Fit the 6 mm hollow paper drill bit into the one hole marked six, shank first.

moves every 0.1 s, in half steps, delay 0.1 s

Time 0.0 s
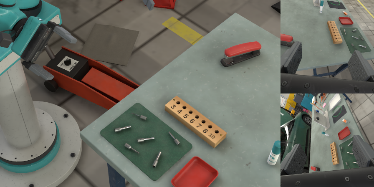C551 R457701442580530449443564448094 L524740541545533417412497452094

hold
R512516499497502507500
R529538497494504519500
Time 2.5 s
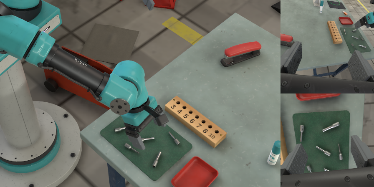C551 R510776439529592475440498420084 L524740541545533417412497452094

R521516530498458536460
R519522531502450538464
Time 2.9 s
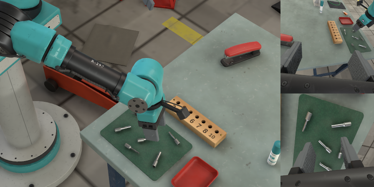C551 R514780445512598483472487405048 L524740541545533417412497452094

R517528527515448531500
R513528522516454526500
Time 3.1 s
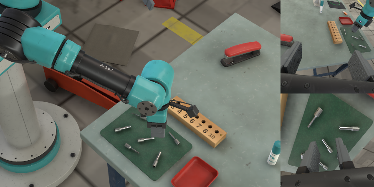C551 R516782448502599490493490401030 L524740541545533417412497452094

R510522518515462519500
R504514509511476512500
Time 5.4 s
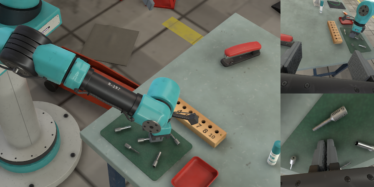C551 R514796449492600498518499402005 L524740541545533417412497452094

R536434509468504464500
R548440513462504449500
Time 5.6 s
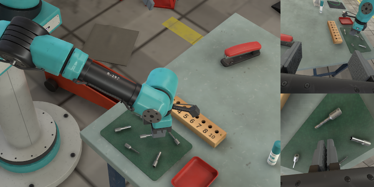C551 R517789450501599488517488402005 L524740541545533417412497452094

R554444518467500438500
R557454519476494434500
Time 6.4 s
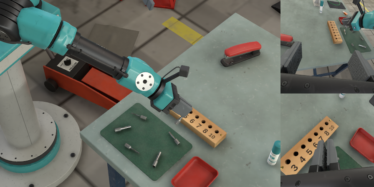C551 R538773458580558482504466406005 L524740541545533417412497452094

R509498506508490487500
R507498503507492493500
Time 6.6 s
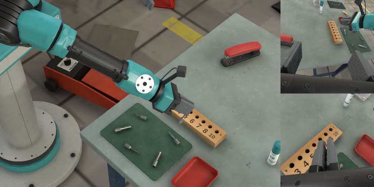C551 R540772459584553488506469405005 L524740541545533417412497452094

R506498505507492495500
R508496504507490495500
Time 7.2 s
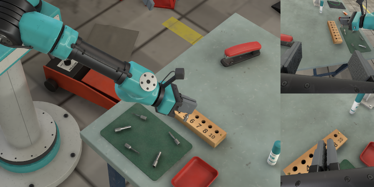C551 R542772461589546500512475404005 L524740541545533417412497452094

R507498503507492493500
R509496506509490491500
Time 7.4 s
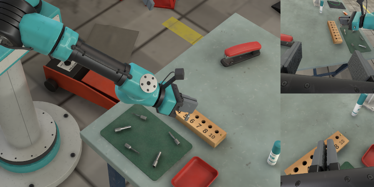C551 R542771461590544503515477404005 L524740541545533417412497452094

R516496513519474485500
R523494523530454479500
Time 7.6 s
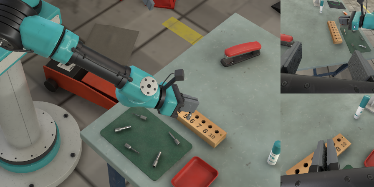C551 R544771462591540509519480404005 L524740541545533417412497452094

R523502526533442484500
R518508526530438494500
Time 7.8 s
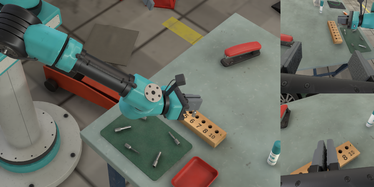C551 R546770465590530531536489407005 L524740541545533417412497452094

R511522516518452502500
R506530508508474504500
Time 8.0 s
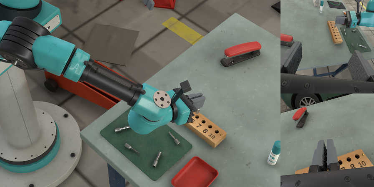C551 R548772467581525553555498417005 L524740541545533417412497452094

R503520505504490502500
R501508502
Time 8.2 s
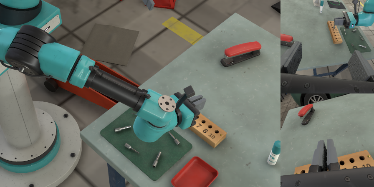C551 R549775468576525559561500421005 L524740541545533417412497452094

hold
hold
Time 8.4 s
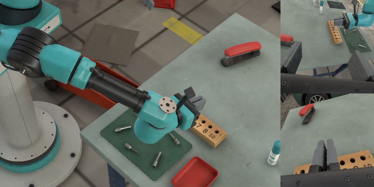C551 R549775468576525560561501421005 L524740541545533417412497452094

R500504500499500498500
R499508498
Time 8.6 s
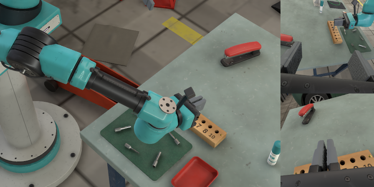C551 R549775468576525560561500421005 L524740541545533417412497452094

R499510498
R502508499
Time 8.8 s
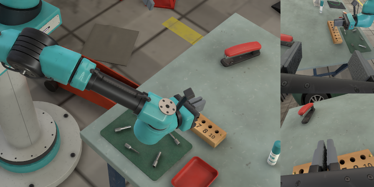C551 R548776468576525560561500421005 L524740541545533417412497452094

R502508499
R500506500
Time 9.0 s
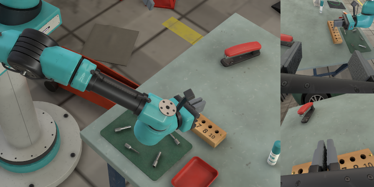C551 R549777468576525560562500421005 L524740541545533417412497452094

R498506501504500495500
R497506500509500489500
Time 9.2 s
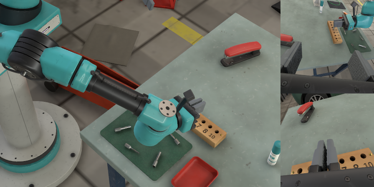C551 R549778468577524560561500421005 L524740541545533417412497452094

R495506493513500484500
R493506493513500484500
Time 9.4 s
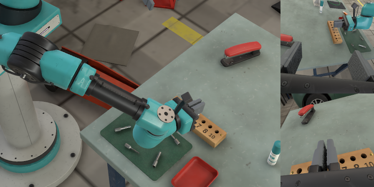C551 R548778467578518560561500421005 L524740541545533417412497452094

R494510495511500488500
R498510497506500491500
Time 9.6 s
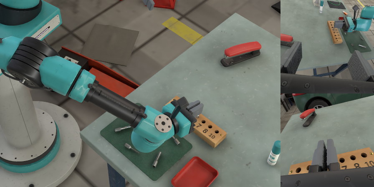C551 R547779467579511561561500421005 L524740541545533417412497452094

R499512498
R500512500
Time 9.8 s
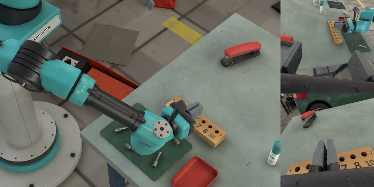C551 R547780466579507561561499421005 L524740541545533417412497452094

R500510500
hold
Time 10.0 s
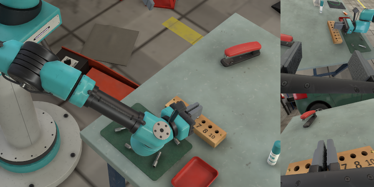C551 R547781466579507561561499421005 L524740541545533417412497452094

hold
R500504500
R500500500498500501513
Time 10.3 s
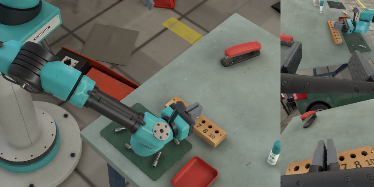C551 R547781466579507561561499421005 L524740541545533417412497452094

hold
hold
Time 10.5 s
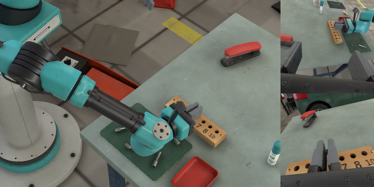C551 R547781466579507561561499421011 L524740541545533417412497452094

hold
R497498500500500500514
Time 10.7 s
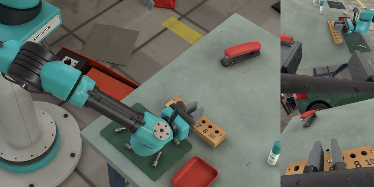C551 R547781466579507561561499421018 L524740541545533417412497452094

R485488489
R471474476500500500518
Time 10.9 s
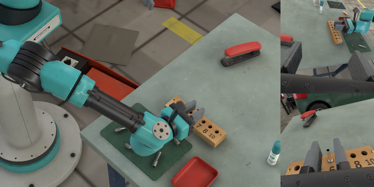C551 R546781466579507561561499421031 L524740541545533417412497452094

R464452469
R465436471500500500510
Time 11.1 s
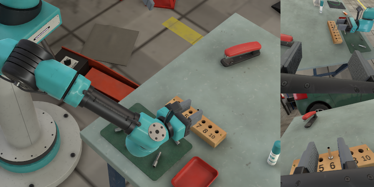C551 R543777463579507561561499421044 L524740541545533417412497452094

R472438478
R483452485
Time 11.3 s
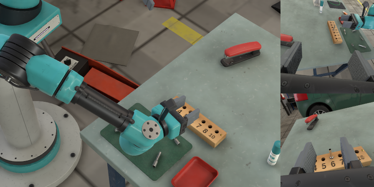C551 R539769460579507561561499421050 L524740541545533417412497452094

R490472492
R496490498
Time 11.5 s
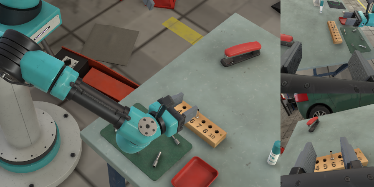C551 R537765459579507561561499421050 L524740541545533417412497452094

R500500500
hold
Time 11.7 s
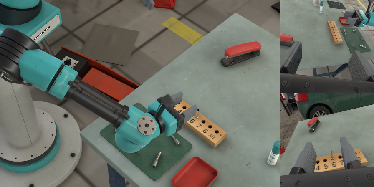C551 R537764459579507561561499421050 L524740541545533417412497452094

hold
hold
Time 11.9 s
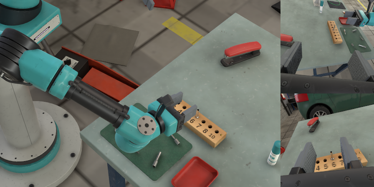C551 R537764459579507561561499421050 L524740541545533417412497452094

hold
hold
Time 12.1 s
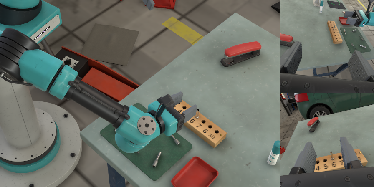C551 R537764459579507561561499421050 L524740541545533417412497452094

hold
hold
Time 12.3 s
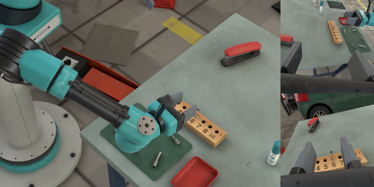C551 R537764459579507561561499421050 L524740541545533417412497452094

done
